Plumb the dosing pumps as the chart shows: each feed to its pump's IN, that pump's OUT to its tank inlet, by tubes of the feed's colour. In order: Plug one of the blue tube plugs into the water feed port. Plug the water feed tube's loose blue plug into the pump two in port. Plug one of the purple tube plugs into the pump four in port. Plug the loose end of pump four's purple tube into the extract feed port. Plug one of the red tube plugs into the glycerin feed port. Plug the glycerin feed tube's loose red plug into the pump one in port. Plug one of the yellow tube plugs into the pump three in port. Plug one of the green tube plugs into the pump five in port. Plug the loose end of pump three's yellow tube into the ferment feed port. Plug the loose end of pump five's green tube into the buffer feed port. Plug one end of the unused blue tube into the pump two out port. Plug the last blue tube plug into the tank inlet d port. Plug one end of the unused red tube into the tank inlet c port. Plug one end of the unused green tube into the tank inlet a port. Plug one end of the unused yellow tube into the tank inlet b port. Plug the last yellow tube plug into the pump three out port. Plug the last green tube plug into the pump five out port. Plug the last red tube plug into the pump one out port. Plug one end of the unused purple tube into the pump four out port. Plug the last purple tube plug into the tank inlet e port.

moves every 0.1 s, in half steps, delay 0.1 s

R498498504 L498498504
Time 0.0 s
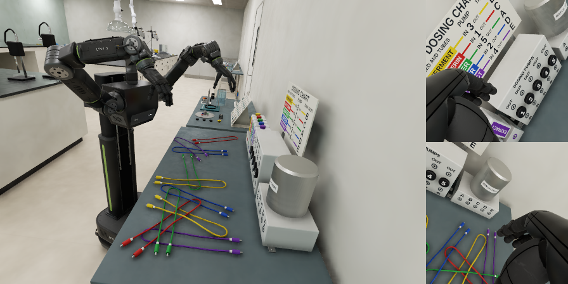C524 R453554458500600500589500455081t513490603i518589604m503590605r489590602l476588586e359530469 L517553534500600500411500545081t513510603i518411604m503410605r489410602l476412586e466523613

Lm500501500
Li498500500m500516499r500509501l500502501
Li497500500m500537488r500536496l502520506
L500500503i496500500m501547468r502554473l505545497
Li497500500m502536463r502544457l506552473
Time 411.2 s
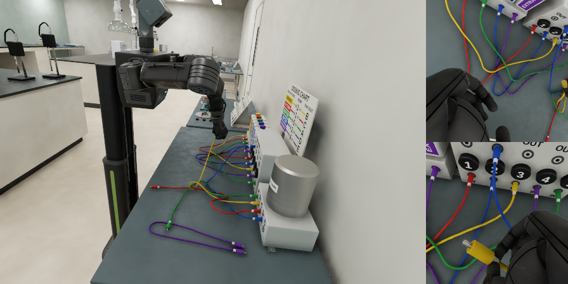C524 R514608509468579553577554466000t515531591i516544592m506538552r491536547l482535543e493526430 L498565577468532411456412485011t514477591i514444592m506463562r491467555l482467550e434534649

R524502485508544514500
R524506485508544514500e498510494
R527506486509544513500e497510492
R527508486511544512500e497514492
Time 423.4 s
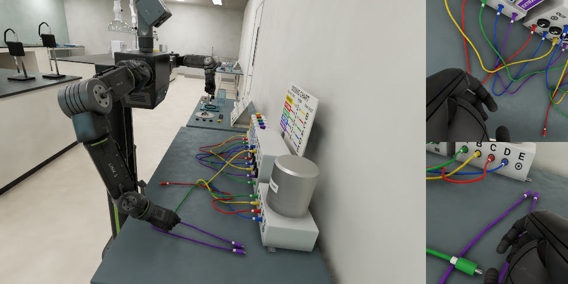C524 R472647399507589544599500485011t514523590i514556591m506537562r492534555l482533550e421541391 L498565577468532411456412484011t514477591i514444592m506463562r491467555l482467550e434535649

R503522532
R503526535500496500500
R504528534
R503528528
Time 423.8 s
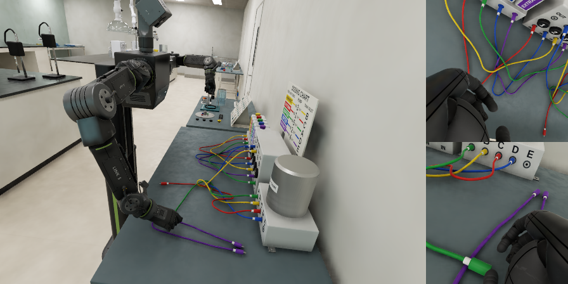C524 R473651404506589545599500487014t514521590i514558591m506537562r492534555l482533550e423543391 L498565577468532411456412484011t514477591i514444592m506463562r491467555l482467550e434535649

R501526519
R499524508t500502500i500497500
R500520503i500498500
R500514500t501506498i501495498m500500498r500500499l500500499
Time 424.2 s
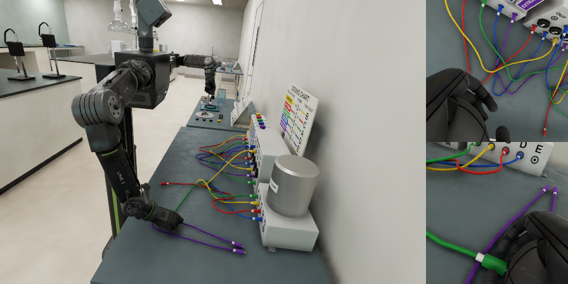C524 R473655407506589545599500487012t514522590i514557591m506537562r492534555l482533550e427546391 L498565577468532411456412484011t514477591i514444592m506463562r491467555l482467550e434535649

R500508500t500501500i500499500m499500500r500499500l500500501
Rt501504499i501495499m500500499r500500499l500500499
Rt500499501i500501501m500500501r500500501l501500501
Rt500501500i500498500r500501500l501500500
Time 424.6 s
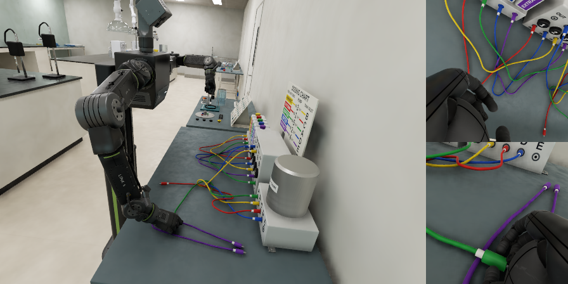C524 R473657407506589545599500487007t515525589i515553591m505537561r492534555l482533549e429548391 L498565577468532411456412484011t514477591i514444592m506463562r491467555l482467550e434535649

Rt500505498i500495498m500500498r500500498l500500499
Rt500501501i500499501m500500501r500500501l500500501
Rt500503501i500496501r500500501l500500501
Rt500501500i500498500m500500501r500500501
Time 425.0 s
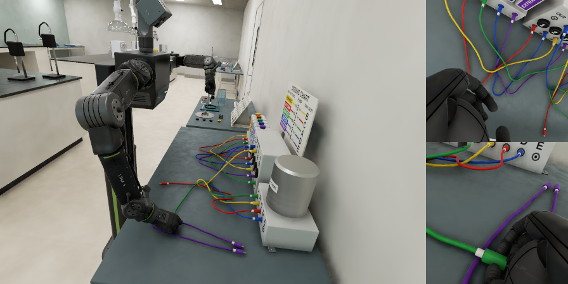C524 R473657407506589545599500487004t515527590i515552591m505536561r492534555l482533550e429548391 L498565577468532411456412484011t514477591i514444592m506463562r491467555l482467550e434535649

Rt500506497i501494496m500500498r500500498l500500498
Rt501510495i502490494l501500498
Ri502491495m500500497r500500497
Rt502510496i502490496m500500497l501500498
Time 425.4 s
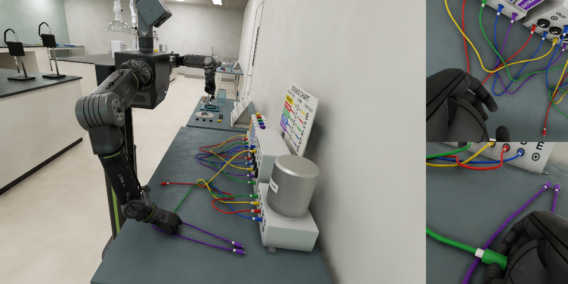C524 R473657407506589545599500487002t515528589i515549590m506536560r492534554l482533549e429548391 L498565577468532411456412484011t514477591i514444592m506463562r491467555l482467550e434535649

Rr500500498
Rt501511495m500500497r500500498l500500498
Ri501490495r500500498l500500498
hold
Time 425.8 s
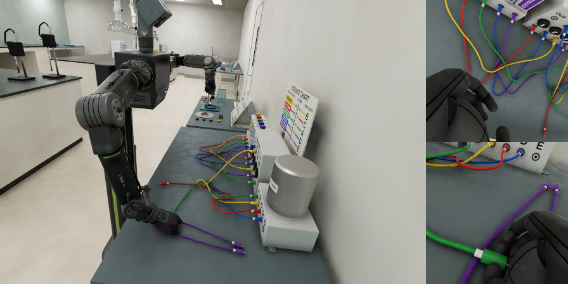C524 R473657407506589545599500487001t515529590i516549591m506537557r492534551l483533546e429548391 L498565577468532411456412484011t514477591i514444592m506463562r491467555l482467550e434535649

Rm500500498r500500498l500500498
hold
R497492500
R498482501t502511495i502490494m500501498r500501498l500501499
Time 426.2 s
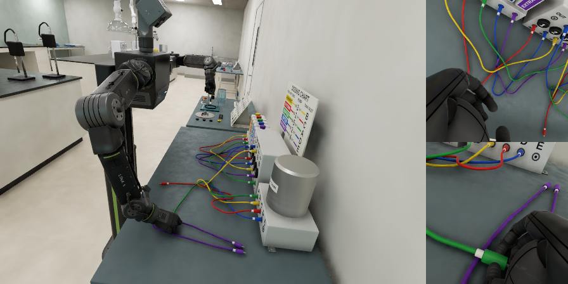C524 R473657407506589545599500487001t514529590i515549591m506537554r492534549l482533544e429548391 L498565577468532411456412484011t514477591i514444592m506463562r491467555l482467550e434535649

R498470501
R498460501
R497450500
R497446500
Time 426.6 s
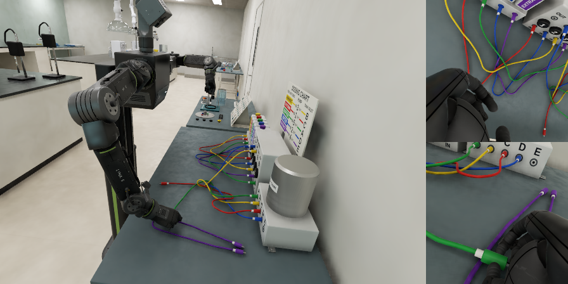C524 R473652407506589545599500487002t515529590i515549591m506538553r492535548l482534544e426545391 L498565577468532411456412484011t514477591i514444592m506463562r491467555l482467550e434535649

R498460501r499501499l500501499
R498478501
hold
hold
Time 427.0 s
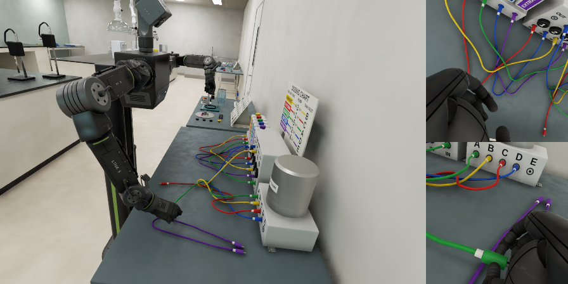C524 R473646407506589545599500487002t515529590i515549591m506538553r491535547l482535543e420540391 L498565577468532411456412485011t514477591i514444592m506463562r491467555l482467550e434535649

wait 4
R497500500
hold
hold
R488500514500504500500
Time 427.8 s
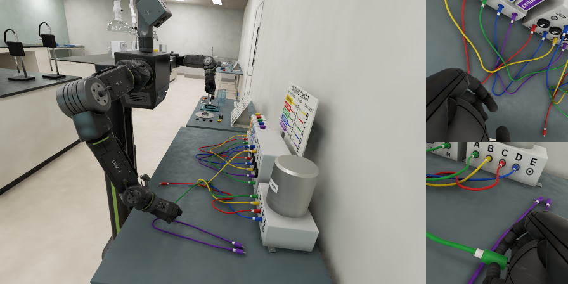C524 R473646407506589545599500487002t515529590i515549591m506538553r491535547l482535543e420540391 L498565577468532411456412484011t514477591i514444592m506463562r491467555l482467550e434535649

R477498526500510500500
R469498536500524500500
R467498540500534500500e492494499
R469502539500540500500e499496498
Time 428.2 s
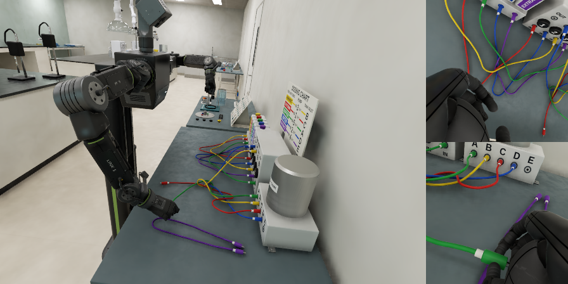C524 R470646411510589544598500479002t515529590i515549591m506538553r491535547l482535543e418539391 L498565577468532411456412484011t514477591i514444592m506463562r491467555l482467550e434535649

R468504535498544501500e506502498
R472506530498544501500e509508499
R474504529498546501500
R475506527498546501500
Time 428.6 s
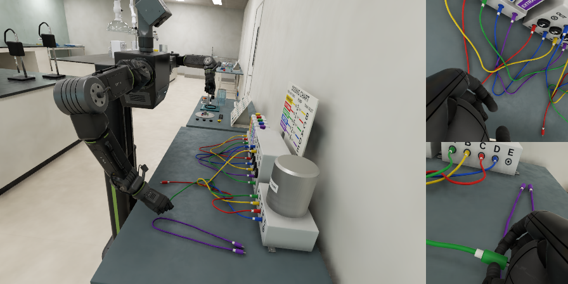C524 R466646417521589540589499455002t515529590i515549591m506538553r491535547l482535543e418539391 L498565577468532411456412484011t514477591i514444592m506463562r491467555l482467550e434534649

R475506527498546501500
R478506528500544503500
R478506528500544503500
R480508527500544503500
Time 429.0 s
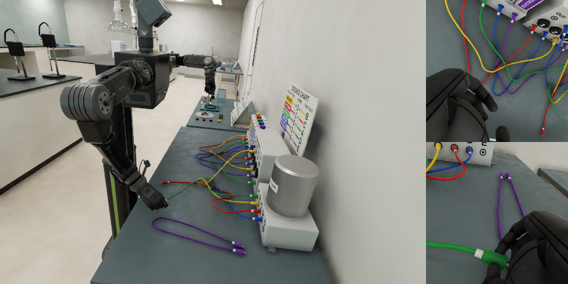C524 R462647421530590533574500433002t515529590i515549591m506538553r491535547l482535543e421542391 L498565577468532411456412484011t514477591i514444592m506463562r491467555l482467550e434534649

R480510527498544501500
R481510528498544501500e529554509
R481512528498544501500e520556510
R485510523498536501500
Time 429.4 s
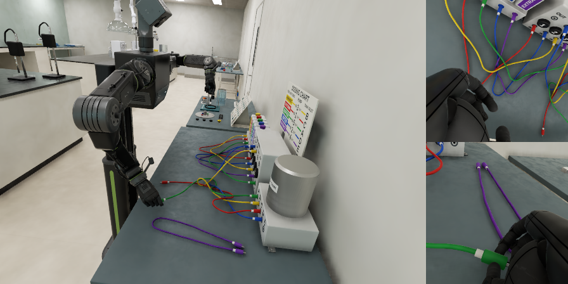C524 R459649426537590523554500416002t515529590i515549591m506538553r491535547l482535543e427550392 L498565577468532411456412484011t514477591i514444592m506463562r491467555l482467550e434534649

R487510519498528501500
R491510521501522502500e490536510
R491510519501520502500e461534511
R490512514500520500500e436536514
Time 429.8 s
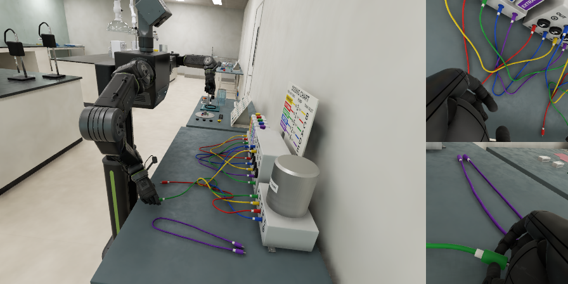C524 R458651429539590517538500408002t515529590i515549591m506538553r491535547l482535543e428557393 L498565577468532411456412484011t514477591i514444592m506463562r491467555l482467550e434534649

R488516514499520498500e418540519
R485520510499516498500e421540524
R487524506e440534523
R492520503498506501500t501506497i501494497e463524517
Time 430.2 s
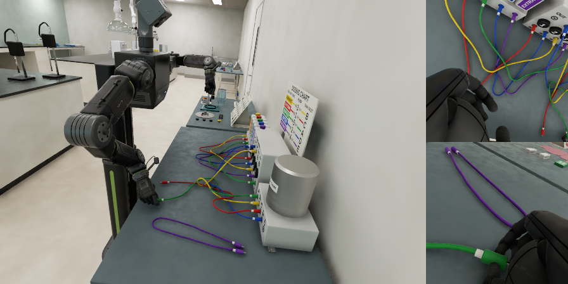C524 R456654432541591512529500404002t515529590i515549591m506538553r491535547l482535543e416564396 L498565577468532411456412485011t514477591i514444592m506463562r491467555l482467550e434534649

Rt500501500i500499500e481514511
Rt500499500i500501500
Rt500498500i500501500
Ri500502499
